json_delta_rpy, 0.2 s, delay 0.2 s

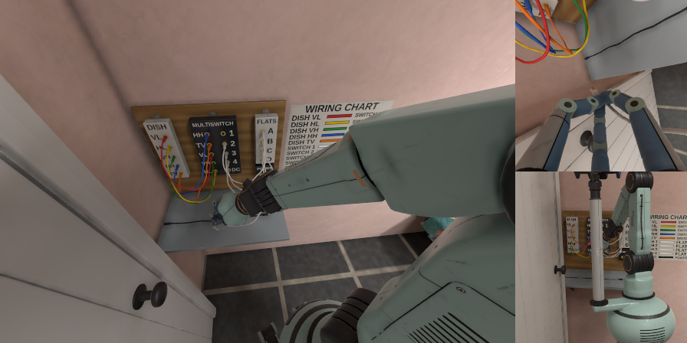R 366 166 1070, 46 47 -75, -79 -18 -59, 0, tips 0 -3 143, 9 2 146, -9 2 146. Base. Head -25 43. Camera 46 175 1544, 66 -31 -69, -42 -91 0

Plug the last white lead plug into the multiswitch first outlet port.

{"arm": {"position": {"x": 15.7, "y": -18.7, "z": 39.7}, "rotation": {"roll": 5.2, "pitch": 0.1, "yaw": -6.5}, "grip": 0.28}}
